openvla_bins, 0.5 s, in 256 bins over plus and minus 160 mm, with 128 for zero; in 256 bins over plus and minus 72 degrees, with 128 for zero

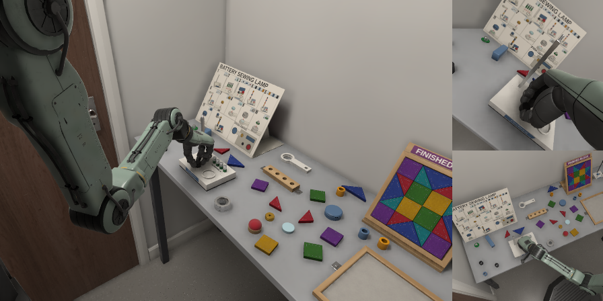R -106 40 1125, -4 81 58, 72 -38 58, 15, tips 18 39 148, 32 72 150, 8 73 150, -13 52 67. Base. Camera 704, 2 -84 -54

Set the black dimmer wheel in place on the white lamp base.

128 140 135 128 128 128 0 128 128 128 128 128 128 128 128 128 128 128 128 128 128 128
